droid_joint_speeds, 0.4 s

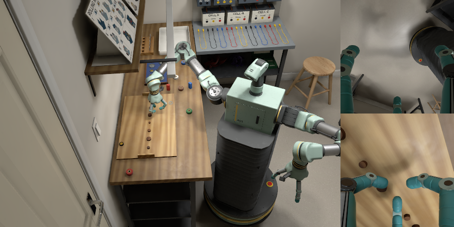R joints 59 130 -80 118 -102 81 85, 111 -603 55, 0 0 -100, 52 86 0, 36, tips 0 -26 132, 22 13 132, -23 13 132. L joints 128 58 -106 113 -106 120 -77, 403 303 213, 0 0 -100, 0 -100 0, 142, tips 0 82 147, 71 -41 147, -71 -41 147. Torso joints 268. Base. Camera 1292 245 1451, -60 -38 -71, -48 88 -6

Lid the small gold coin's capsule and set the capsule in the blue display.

[0.12, 0.45, -0.29, 0.16, 0.02, -0.11, -0.31, 0.74, 0.000, 0.000, 0.000, 0.000, 0.000, 0.000, 0.000, 0.000, 0.000, -0.01, 0.00, 0.00, 0.00, 0.00, 0.00, 0.00, 0.00, 0.000, 0.000, 0.000, 0.000, 0.000, 0.000, 0.000, 0.000, 0.000, 0.001, 0.000, 0.000, 0.000]
